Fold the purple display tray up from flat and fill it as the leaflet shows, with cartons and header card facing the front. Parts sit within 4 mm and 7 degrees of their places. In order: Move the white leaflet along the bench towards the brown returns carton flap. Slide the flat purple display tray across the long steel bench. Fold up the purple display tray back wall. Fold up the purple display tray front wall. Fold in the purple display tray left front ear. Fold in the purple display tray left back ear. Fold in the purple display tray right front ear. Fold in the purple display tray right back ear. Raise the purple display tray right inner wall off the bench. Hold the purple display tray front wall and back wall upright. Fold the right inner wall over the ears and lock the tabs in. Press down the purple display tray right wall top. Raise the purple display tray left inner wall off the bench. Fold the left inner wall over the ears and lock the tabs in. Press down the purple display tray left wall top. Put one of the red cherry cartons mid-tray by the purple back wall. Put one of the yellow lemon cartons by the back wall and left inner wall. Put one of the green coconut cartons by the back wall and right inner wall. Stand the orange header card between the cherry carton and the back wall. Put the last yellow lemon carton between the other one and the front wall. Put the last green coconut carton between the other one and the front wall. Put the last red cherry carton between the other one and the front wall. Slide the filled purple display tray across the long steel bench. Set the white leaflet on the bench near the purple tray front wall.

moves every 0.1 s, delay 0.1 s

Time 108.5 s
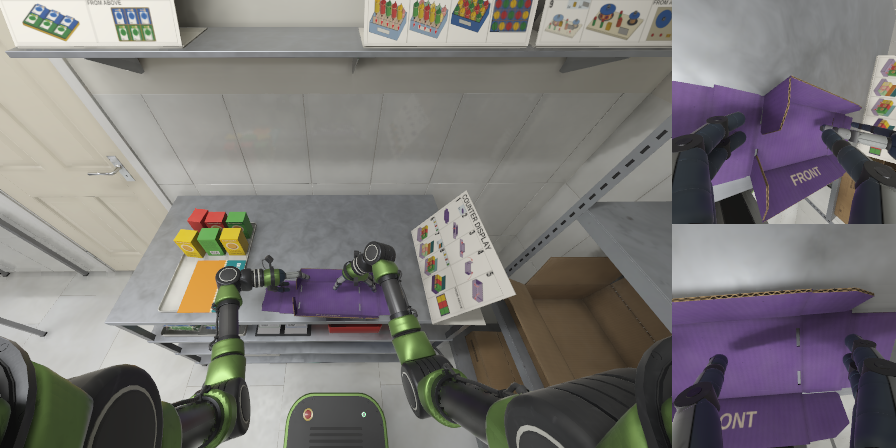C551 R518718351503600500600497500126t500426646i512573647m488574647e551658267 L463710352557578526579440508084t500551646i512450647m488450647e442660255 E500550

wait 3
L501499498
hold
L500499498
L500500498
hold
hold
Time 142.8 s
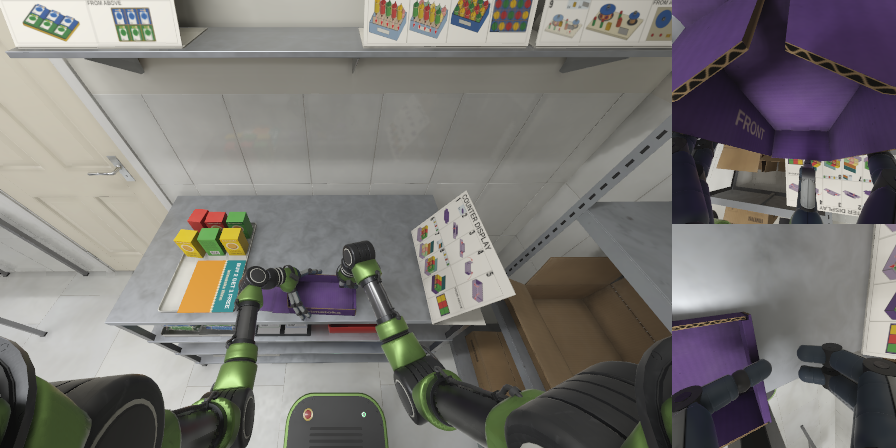C550 R524711348542591502591458496023t500481626i512521630m488521630e548658266 L480716343569570481526500596126t500593634i512414640m488423645e445660252 E500550

R503506498t500494505
R504494498t500491507
R504484498t500490508
R503476498t500490507
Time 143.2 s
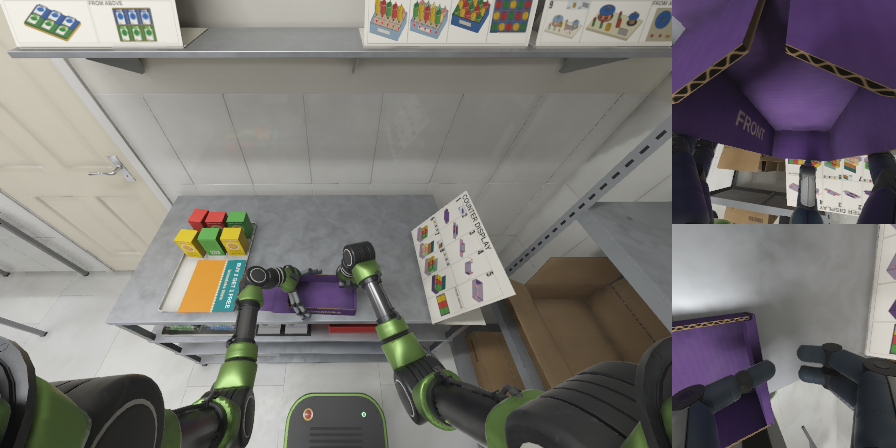C550 R524711348542591502591458496022t500482627i512521630m488521630e548658266 L480716343569570481526500596126t500593634i512414640m488423645e445660252 E500550

R501475498t500492504
R500480498t500499500
R500488498t500503498
R500495499t500504497
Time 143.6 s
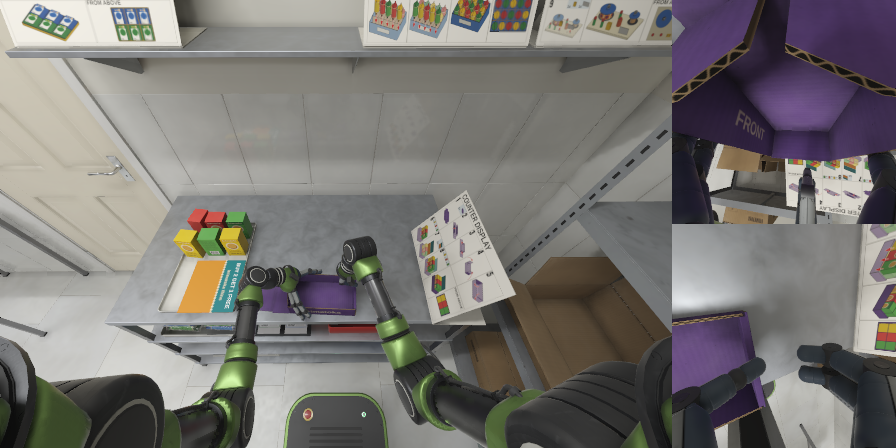C551 R525704348542591502591458496030t500474632i512521630m488521630e548658265 L480716343569570481526500596126t500593634i512414640m488423645e445660252 E500550

Rt500503498
hold
hold
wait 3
R501500499
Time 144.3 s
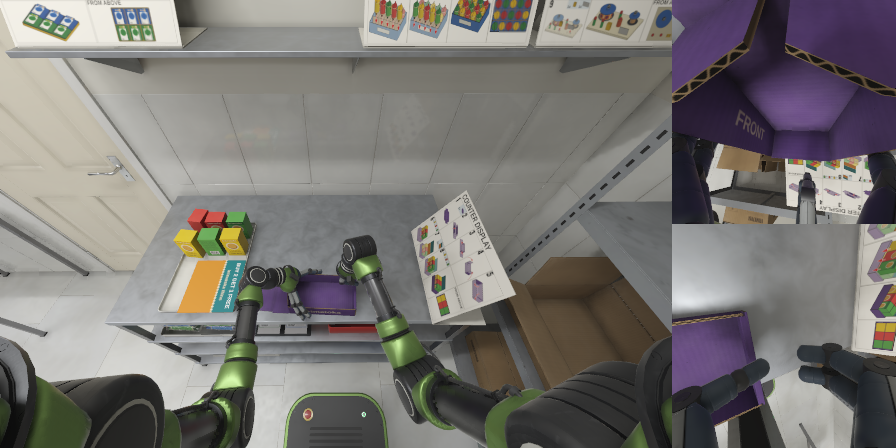C551 R525704348543590502590458496026t500477629i512521630m488521630e548657266 L480716343569570481526500596126t500593634i512414640m488423645e445660252 E500550

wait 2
L502500499t500495503i500503501m500503501
L504500499
L510500499t500494504i500504502m500504502
L514500498t500494504i500504503m500504502
L516500498t500495503
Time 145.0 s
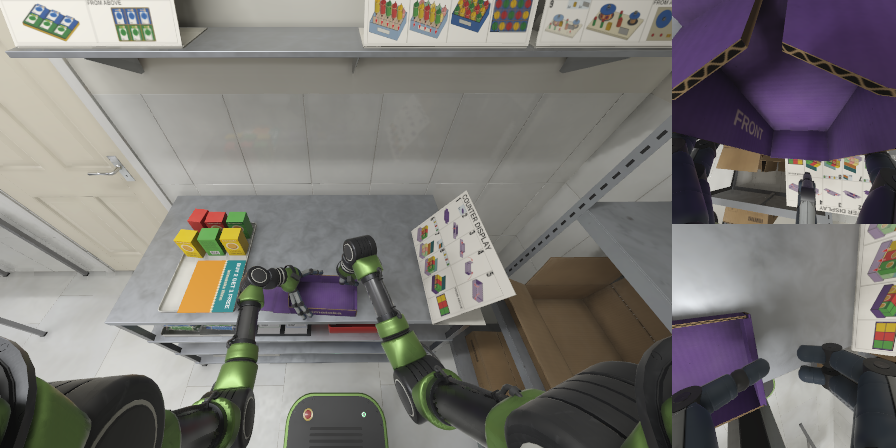C551 R525704348543590502590458496026t500477629i512521630m488521630e548658266 L481716343569570481526500596126t500590636i512415640m488426646e445660252 E500550

L515500498i500506503m500503501
L512500498i500507503m500502501
L508501499t500497502
L505501499
